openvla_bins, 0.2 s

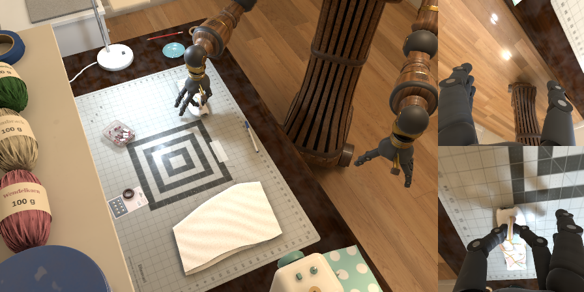R -76 -166 1583, 2 59 81, -93 31 -20, 0, tips 0 -11 146, 23 82 144, 0 6 148, -23 85 142. L 494 71 1235, 1 59 81, -93 -29 22, 126, tips 0 76 145, 23 -74 147, 0 -74 147, -23 -74 147. Camera 1994, -1 -59 -81

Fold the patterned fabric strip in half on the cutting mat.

129 127 128 127 126 127 0 128 128 128 128 128 127 128 128 128 128 127 128 128 128 128 128 128 128 255 128 128 128 128 128 128 128 128 128 128 128 128
